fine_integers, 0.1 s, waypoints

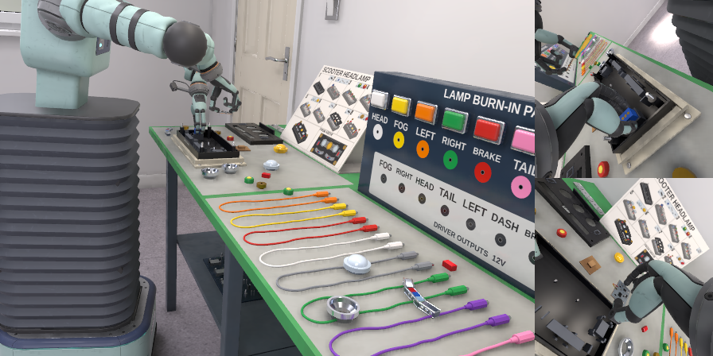R 438 -48 131, -5 -1 -100, 96 29 -5, 17, tips 14 18 91, 14 60 92, 5 37 56. L 361 113 45, 0 0 -100, -23 97 0, 22, tips 12 -22 104, 18 -56 105, 3 -57 105. Base. Camera 370 -1379 381, 15 94 -31, 99 -13 7
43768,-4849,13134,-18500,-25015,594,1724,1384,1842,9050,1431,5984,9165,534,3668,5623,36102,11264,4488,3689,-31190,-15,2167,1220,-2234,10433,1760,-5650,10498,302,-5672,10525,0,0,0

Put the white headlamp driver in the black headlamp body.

43851,-4870,13059,-18502,-25030,616,225,1410,2118,9002,1485,5602,9053,532,3667,5689,36167,11760,5988,3686,-31192,-13,2172,1241,-2262,10436,1752,-5716,10497,305,-5686,10523,-1,2,0
